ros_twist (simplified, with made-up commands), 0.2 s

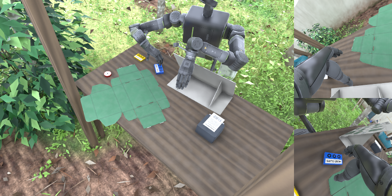R 389 -250 894, 0 0 -100, -15 99 0, 87, tips 15 -4 124, 21 98 125, 4 99 125, -12 99 122, -28 100 105. L 604 27 1012, 0 0 -100, -100 0 0, 96, tips 15 12 123, 21 -106 124, 4 -106 125, -13 -107 122, -28 -104 102. Base. Camera 1471 230 1898, -57 -28 -77, -44 90 -1

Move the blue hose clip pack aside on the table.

right_twist: {linear: {x: -0.048, y: 0.071, z: -0.012}, angular: {x: -0.01, y: 0.03, z: 1.05}}
right_gripper: {position: 0.085}
right_thumb: {thumb_x: 0.000, thumb_y: 0.000, thumb_z: 0.000}
right_index: {index_x: 0.000, index_y: 0.000, index_z: 0.000}
right_middle: {middle_x: 0.000, middle_y: -0.007, middle_z: 0.000}
right_ring: {ring_x: 0.000, ring_y: -0.005, ring_z: 0.000}
right_little: {little_x: 0.000, little_y: -0.019, little_z: 0.009}
left_twist: {linear: {x: 0.000, y: 0.000, z: 0.000}, angular: {x: 0.00, y: 0.00, z: 0.00}}
left_gripper: {position: 0.096}
left_thumb: {thumb_x: 0.000, thumb_y: 0.000, thumb_z: 0.000}
left_index: {index_x: 0.000, index_y: 0.000, index_z: 0.000}
left_middle: {middle_x: 0.000, middle_y: 0.000, middle_z: 0.000}
left_ring: {ring_x: 0.000, ring_y: 0.000, ring_z: 0.000}
left_little: {little_x: 0.000, little_y: 0.000, little_z: 0.000}
cmd_vel: {linear: {x: 0.000, y: 0.000}, angular: {z: 0.00}}
